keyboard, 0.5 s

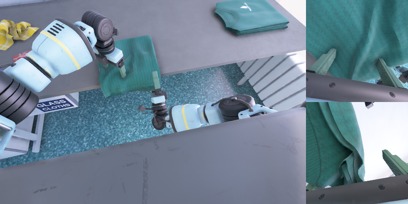R 2 500 385, -19 -48 86, 11 -88 -47, 108. L -173 479 405, 0 100 1, 85 1 -52, 90. Base. Head -12 63. Camera 1252, 0 89 45, 100 0 0

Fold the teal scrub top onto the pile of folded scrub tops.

R> d4 r5 s22 x15
